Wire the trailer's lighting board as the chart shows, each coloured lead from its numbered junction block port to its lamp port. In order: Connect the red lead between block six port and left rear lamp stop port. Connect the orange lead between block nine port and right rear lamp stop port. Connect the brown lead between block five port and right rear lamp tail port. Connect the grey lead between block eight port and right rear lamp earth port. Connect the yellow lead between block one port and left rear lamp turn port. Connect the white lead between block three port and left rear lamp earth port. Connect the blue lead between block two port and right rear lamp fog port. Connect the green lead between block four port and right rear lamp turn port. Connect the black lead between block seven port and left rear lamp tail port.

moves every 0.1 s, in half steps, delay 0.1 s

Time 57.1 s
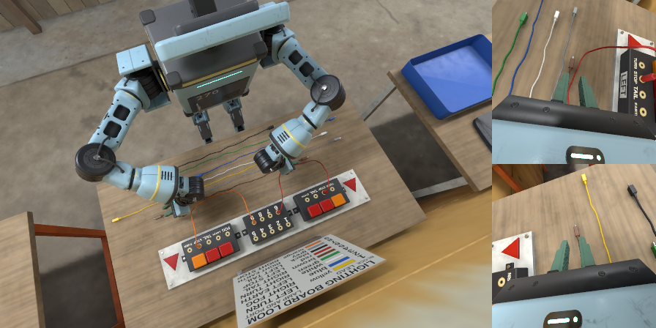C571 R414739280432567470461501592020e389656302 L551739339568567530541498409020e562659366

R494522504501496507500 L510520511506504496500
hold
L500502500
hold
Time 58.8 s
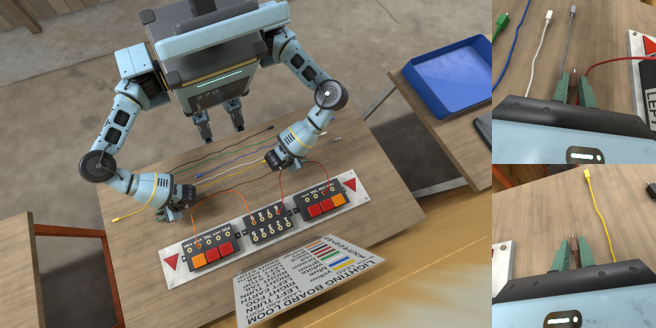C571 R402751276430564469460500592020e381667304 L564751345571564529539499408020e568665369

hold
hold
R500506500500500500480 L500502500502500501480
hold
hold
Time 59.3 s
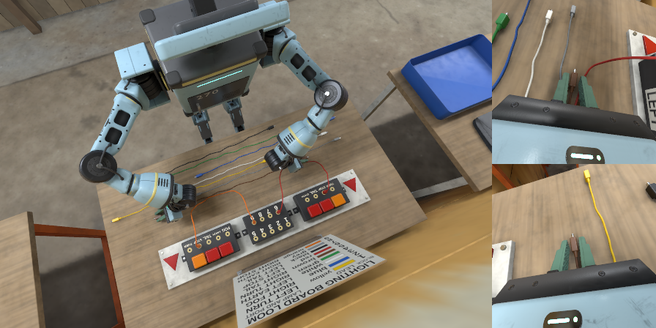C571 R402751276429563469460500592012e382668303 L564751345571564529539499408011e568665369

hold
R501498498502498496500 L498494499499500502500
R503484499503498493500 L498482499498500505500
R504462500500500489500 L495462498494500508500e515462516
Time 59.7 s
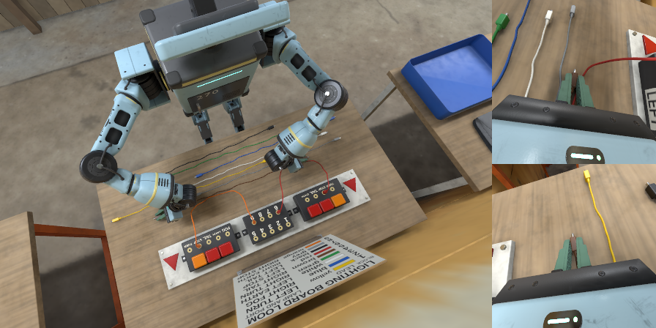C571 R402751276430565469459500591011e380666304 L563750345571565529538499408011e569664370

R505442502500500485500 L489444495489500510500e519448522
R508432501498500479500 L475432487483500514500e518446523
R511428500493502473500 L453428477476500515500e512448521
R513430499490502469500 L435428468472498514500e498452510
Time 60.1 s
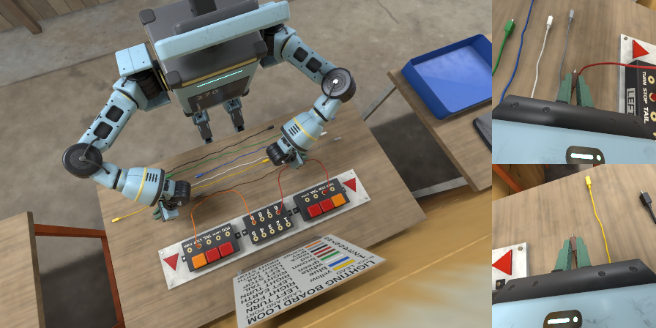C571 R404738276440573468460507591011e369658309 L560737343564574521539493408011e573652375

R515436500489500466500 L427434463470498513500e488460501
R518442499487500466500 L423442461467500514500e484468497
R521448498486502467500 L423450461467500514500e482468496
R524458500486502467500 L427458458467500514500
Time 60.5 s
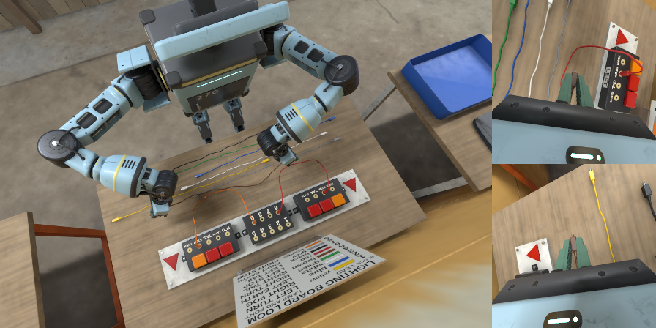C571 R407723276460583461465525590011e357655316 L543723335556583502541474412011e569644374

R529468500486500467500 L427468458467500514500
R533474500487500466500 L427474458467500514500
R534480502489500466500 L429478457467498516500
R537484501489502466500 L432484456467498516500e476496485
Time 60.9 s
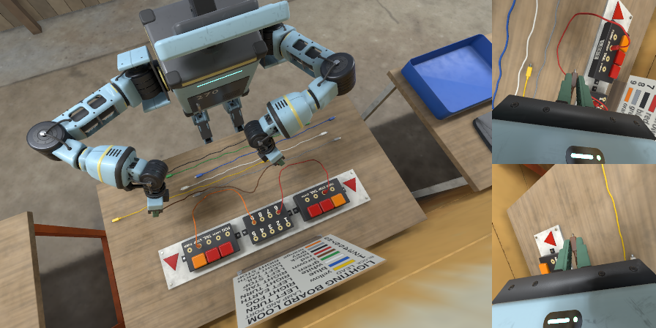C571 R414716276482586453474542587011e350656322 L527716325547586481545458421011e564642371

R540486498489502466500 L436488453468498516500e474498484
R540490494490502465500 L443490450468498516500e481508485
R542492490492504464500 L450492445469498519500e488512488
R544496489496506465500 L461498441472496523500e495516491
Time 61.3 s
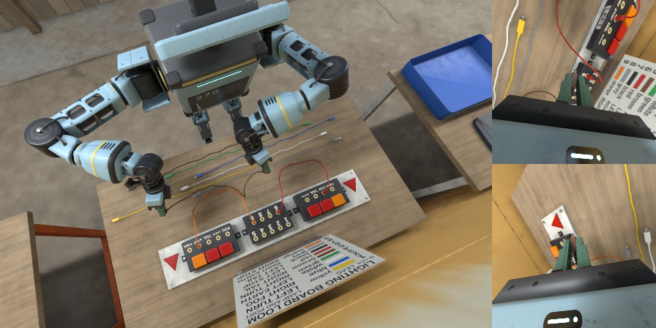C571 R423714275503584447489553584011e347659324 L514713315537584461553446434011e559643368

R547492484497506463500 L468492435471494524500
R547496479499506464500 L476496432473492525500
R545498479502508466500 L481498430476492524500
R546496475504510467500 L487498426477492527500
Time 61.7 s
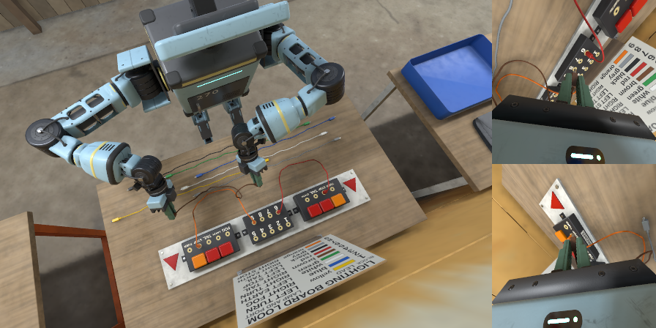C571 R433713272523580445508555583011e347660323 L507712300525580446566445449011e559648366

R547498473505512465500 L494498425479490528500
R547500473507512466500e516500485 L499500425481488528500e501530494
R545500472508512468500e518498484 L499502425482486529500e495530491
R544502471511514470500 L501504426486486531500e493534490
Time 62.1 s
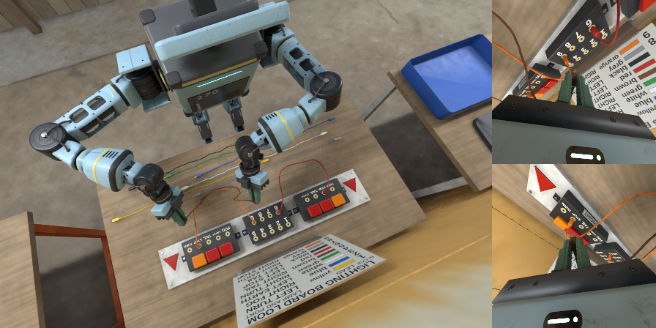C571 R444712266538575446529546584011e351660320 L505712283514575435581454463011e558655364

R544506471513516471500 L500506428489486530500
R543510469515516472500 L503510431490484531500
R540516470519514473500 L504516434494484532500
R536524470521514477500 L504526438499484532500
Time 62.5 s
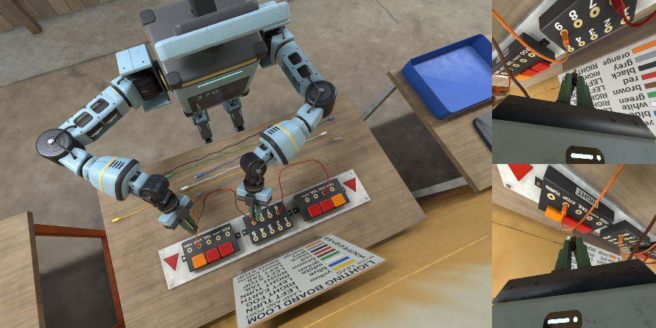C571 R453714259548572450547528584011e357662315 L505714268504572431593472477011e555664361

R530536472525514483500 L506538448506486531500
R522548475527512488500 L507548461509488528500
R516554479524510491500e532512482 L506556472510490522500
R510550487515506496500e526512486 L505552485507494514500
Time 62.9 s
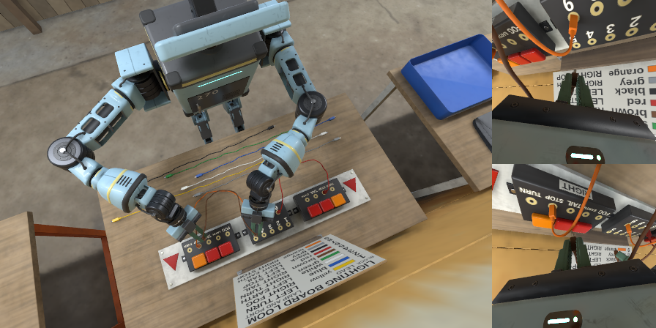C571 R460723254552575459557505582011e365665310 L506723257495575434599495486011e548674359

R502540495e515512491 L501540494
R497528501 L502528501
R498508499 L500510500
R500502500
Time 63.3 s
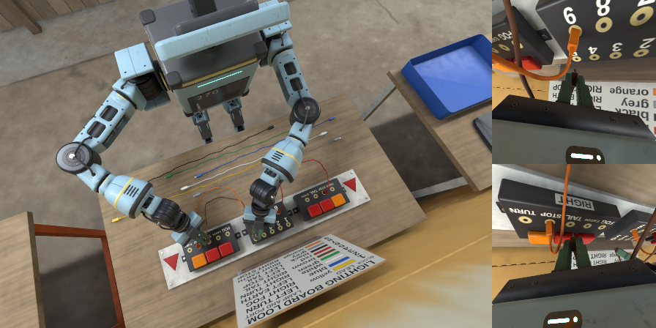C571 R460731253552576462559501581011e367667309 L506731256493576436599499488011e547677358

hold
hold
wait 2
R498508499 L500508500
R498516499 L499518502
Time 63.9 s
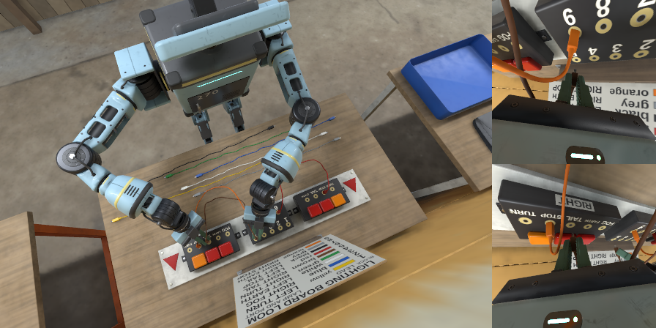C571 R460731253552576462559501581011e367667309 L506731256493576436599499488011e547678358

R499520497 L499522502
R501516498 L500518500
R500514500 L500516500e496502500
R499516502 L500516500
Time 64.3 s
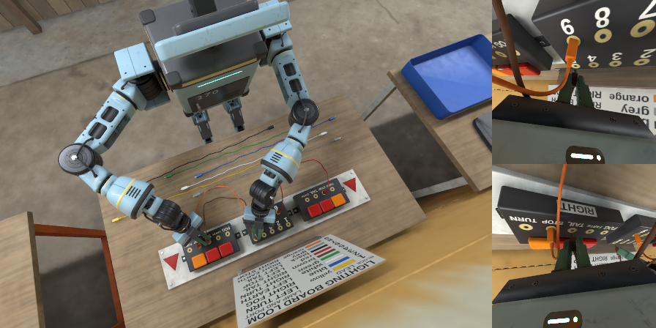C571 R460735252552576462559501581011e367668309 L506735256493576436599499488011e546680359

R500522500 L500520500
R500528500 L500526500
R498532499 L501532498
R498536499 L501536498
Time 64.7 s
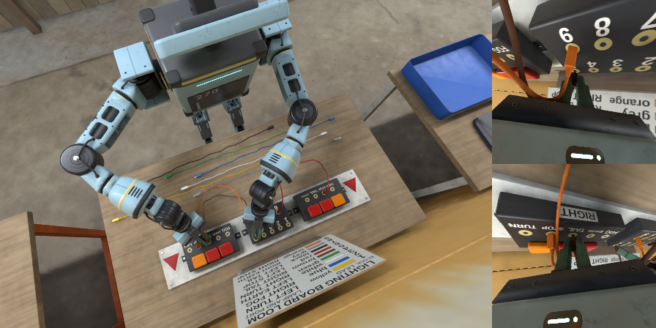C571 R460737253553575460559501581011e368670309 L506737256493575434599499488011e546681359

R500534500 L501536498
L500526500
R500518500 L501518498
R500510500 L501510498506500501500
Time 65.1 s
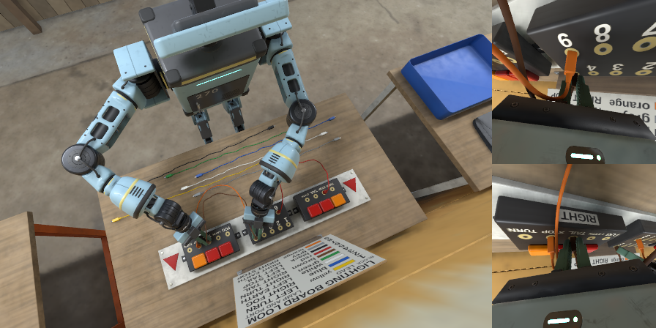C571 R460738253553575460559501581011e368671309 L506739256493575434599499488011e546682359

R500502500 L500502500
R500496500 L500498500
R500496500502502501500 L500496500
hold
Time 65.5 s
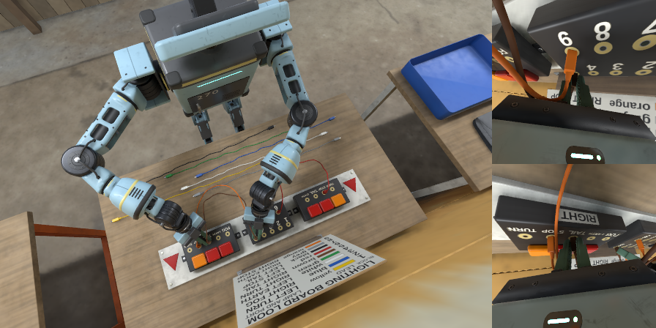C571 R460738252552576462559501581011e368670309 L506738256492577436599500488011e546681359

hold
R499496502500500500510 L500496500498500499510
R499496502500500500509 L500496500498500499509
hold
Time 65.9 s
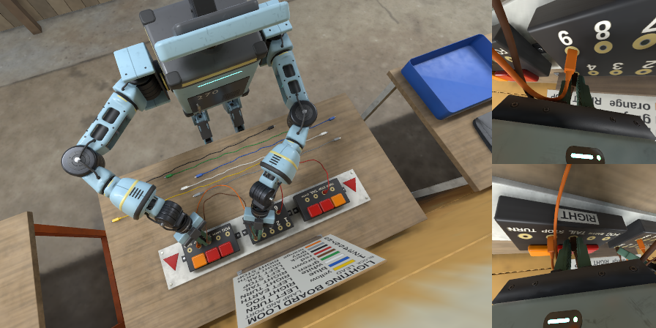C571 R460737252552577461559500580020e368670309 L506738256493576436599499488021e546681359

hold
R498502499 L502502501
R491490505 L502492510
R485476513 L502478521
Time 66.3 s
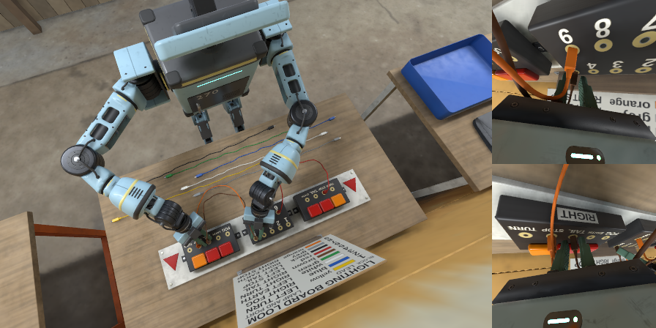C571 R460737253551577462560500580020e367670309 L506738257493576436599499488020e547681359

R477460522499498502500 L504460535503502499500e539468511
R469448530501496507500 L507448547506504496500e546456514
R470438537503490517500e475460517 L511438558515508491500e542446515
R476434544503484528500 L515434564524512485500e533440515
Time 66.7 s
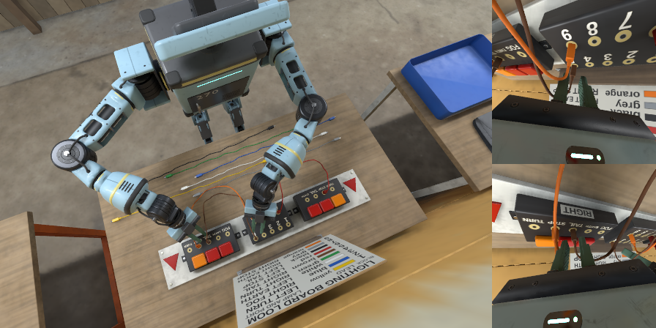C571 R454727258549579463558503582020e360664313 L508728265493578438599497486020e556672362

R485436544505482533500 L520436562527516479500e521438512
R488450541506484536500 L523448561529518480500
R494462537506482536500 L532462561529518480500
R497474536506482536500 L541474565530516478500
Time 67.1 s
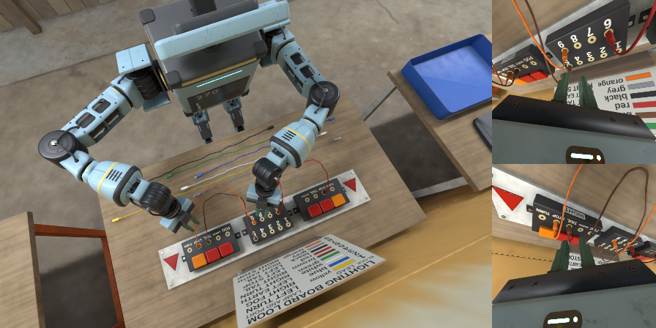C571 R450714267533589470545513588020e362655313 L512714279499589455595488473020e561660365

R499482537504482535500 L548484568530516478500
R499490537504482535500 L554490570530518478500
R500496535504482535500 L561496574530516478500e529474524
R501500536504484535500 L565500574529516480500e531476527
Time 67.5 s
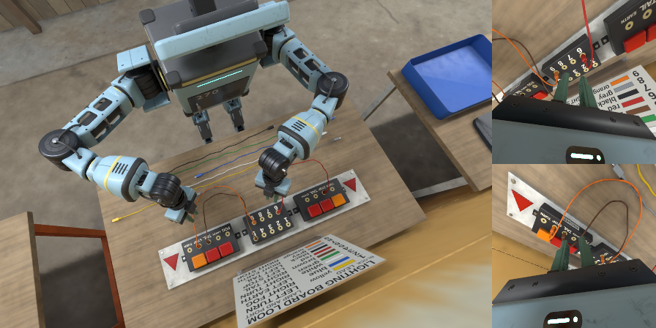C571 R449711275512596476527520594020e370650310 L523711294509596474588480457020e567654369

R501504536504484535500 L569506575529516480500e531484527
R502508534504482535500 L573508577530518478500e532486530
R504510535504482535500 L574510580530518478500
R504512535504484535500e560482488 L574512580530516478500
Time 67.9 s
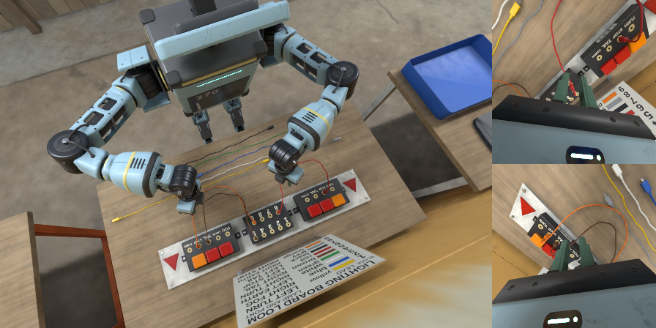C571 R450712282489597478509523597020e382645307 L539712310522597492578477442020e574651377

R504514535504484535500e561480490 L576516579530516478500
R502516534504482535500 L576518579530516478500
R502520534504482535500 L578522579530516478500
R505522533505484533500 L577522577529516480500e531498538
